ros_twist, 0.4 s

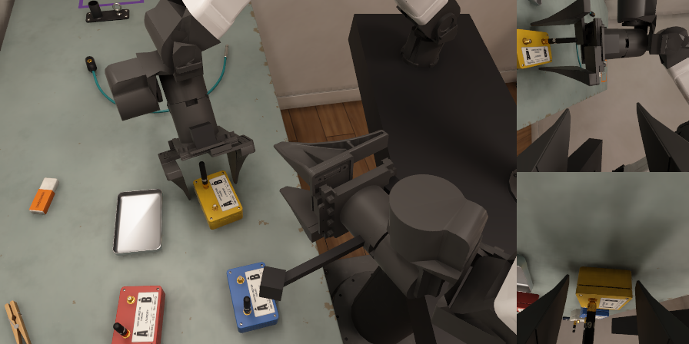R 444 -43 17, -24 58 -78, -93 -37 0, 75. L 339 28 157, 44 -87 -22, 14 -18 97, 75. Camera 381 296 559, -2 -56 -83, -100 2 1

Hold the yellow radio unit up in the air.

right_twist: {linear: {x: 0.003, y: 0.001, z: 0.000}, angular: {x: 0.00, y: -0.01, z: -0.02}}
right_gripper: {position: 0.060}
left_twist: {linear: {x: 0.000, y: 0.000, z: 0.000}, angular: {x: 0.00, y: 0.00, z: 0.00}}
left_gripper: {position: 0.075}
